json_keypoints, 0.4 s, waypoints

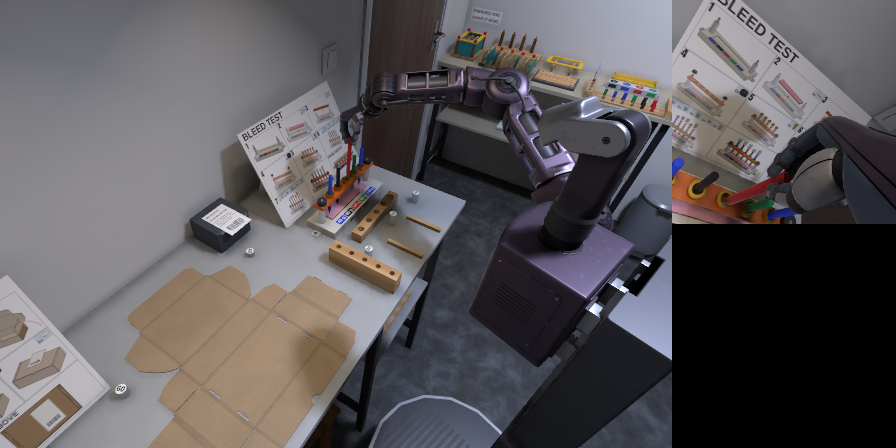R 648 -100 243, -1 -2 -100, 100 2 -1, 3, tips 12 30 105, 20 46 105, 5 47 106, -9 35 50, -18 34 45. Base. Camera -57 574 843, 54 -49 -69, -65 -76 3
{"arm": {"points": [648.8, -97.7, 363.1, 636.3, -100.3, 243.2, 659.7, -99.8, 243.0], "thumb": [12.4, 30.4, 104.7], "index": [19.9, 46.2, 105.5], "middle": [4.8, 46.6, 105.7], "ring": [-8.8, 34.8, 49.5], "little": [-18.0, 33.8, 45.0]}, "base": [0.0, 0.0, 0.000]}

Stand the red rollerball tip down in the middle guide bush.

{"arm": {"points": [656.3, -98.9, 316.5, 645.7, -99.7, 196.6, 665.7, -99.4, 196.5], "thumb": [12.1, 37.5, 102.7], "index": [19.5, 44.6, 104.8], "middle": [4.7, 42.6, 103.8], "ring": [-9.0, 34.9, 49.5], "little": [-17.3, 33.8, 45.6]}, "base": [0.0, 0.1, 0.001]}
